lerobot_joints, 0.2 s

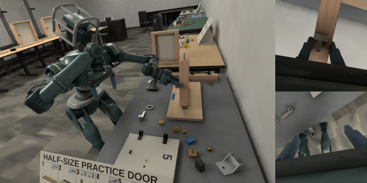R joints 96 42 -65 112 -74 115 -105, 382 -166 1014, 0 0 -100, 0 -100 0, 110. L joints 70 33 -71 103 11 -91 -101, 620 181 937, 85 30 -43, -34 94 -2, 40. Torso joints 282. Base. Camera 971 -606 1378, -58 66 -48, 79 59 -14
{"right_j1.pos": 96.0, "right_j2.pos": 41.6, "right_j3.pos": -64.9, "right_j4.pos": 111.5, "right_j5.pos": -73.9, "right_j6.pos": 115.0, "right_j7.pos": -105.5, "right_grip.pos": 100, "left_j1.pos": 70.4, "left_j2.pos": 32.7, "left_j3.pos": -71.0, "left_j4.pos": 103.3, "left_j5.pos": 11.3, "left_j6.pos": -91.4, "left_j7.pos": -100.9, "left_grip.pos": 36, "t1.pos": 281.7, "forward.pos": 0.0, "left.pos": 0.0, "turn_left.pos": 0.0}

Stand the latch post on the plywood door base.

{"right_j1.pos": 96.0, "right_j2.pos": 41.6, "right_j3.pos": -64.9, "right_j4.pos": 111.6, "right_j5.pos": -73.9, "right_j6.pos": 115.0, "right_j7.pos": -105.5, "right_grip.pos": 100, "left_j1.pos": 69.9, "left_j2.pos": 33.4, "left_j3.pos": -71.2, "left_j4.pos": 103.7, "left_j5.pos": 10.8, "left_j6.pos": -90.8, "left_j7.pos": -100.6, "left_grip.pos": 27, "t1.pos": 281.9, "forward.pos": 0.1, "left.pos": 0.0, "turn_left.pos": 0.0}
